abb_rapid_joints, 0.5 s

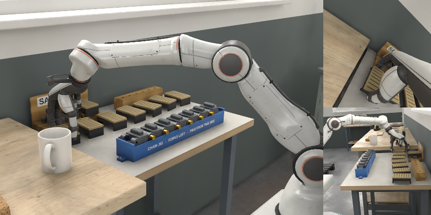R joints -29 37 61 -44 64 30, 766 321 42, -1 -1 -100, 99 -14 -1, 96, tips 21 8 177, 34 125 178, 9 125 178, -14 59 80, -31 59 73. Torso joints 310. Base. Camera -295 1049 538, 63 -71 -32, -75 -66 2
MoveAbsJ [-29.2,36.5,61.1,-44.0,64.2,29.8], vmax, fine, tool0;
g_MoveTo 95.8;
Set_thumb [21.4,8.0,176.8];
Set_index [33.6,125.0,178.3];
Set_middle [9.2,125.2,177.7];
Set_ring [-13.9,58.7,80.5];
Set_little [-31.1,59.1,72.6];
Set_torso [310.2];
Set_base [0.0,0.0,0.0];

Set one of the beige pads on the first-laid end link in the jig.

MoveAbsJ [-29.2,35.7,59.1,-44.2,67.3,27.3], vmax, fine, tool0;
g_MoveTo 81.0;
Set_thumb [23.3,40.8,173.9];
Set_index [32.5,108.6,178.2];
Set_middle [8.9,108.6,175.7];
Set_ring [-15.0,60.5,79.2];
Set_little [-30.7,59.2,72.1];
Set_base [0.1,-0.1,0.0];
